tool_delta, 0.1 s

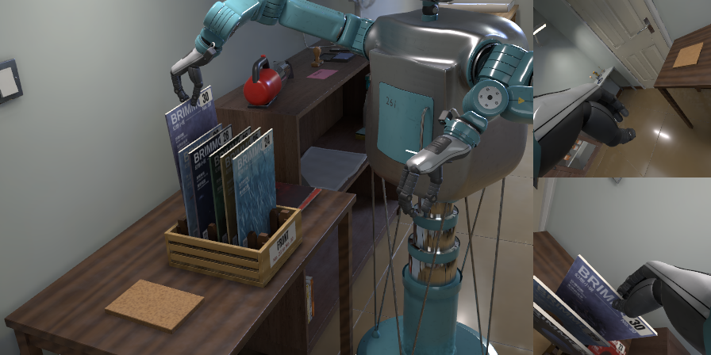R -216 443 1463, 2 100 6, -93 0 36, 0, tips 15 40 123, 20 55 125, 4 54 125. L 243 530 1002, -15 99 -9, 85 17 50, 25, tips 15 -27 124, 22 -67 125, 4 -67 125. Base. Camera 842, -3 41 91, 100 6 0

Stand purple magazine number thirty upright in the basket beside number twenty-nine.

R524502498499501500500t500515494i500491497m500493497 L500500500500500500499t500499500i500500500m500500500 B500500500
